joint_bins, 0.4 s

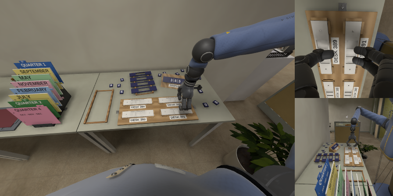R joints 120 45 -124 136 -67 6 -6, 540 -226 69, 0 1 -100, -100 -4 0, 47, tips 0 -36 158, 15 34 160, -15 34 160. Torso joints 575. Base. Head 1 50. Camera 132 -4 606, 65 1 -76, 1 -100 0

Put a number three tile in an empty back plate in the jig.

135 140 122 94 120 143 93 79 128 128 128 128 128 128 128 128 128 128 128 128 128 128 128
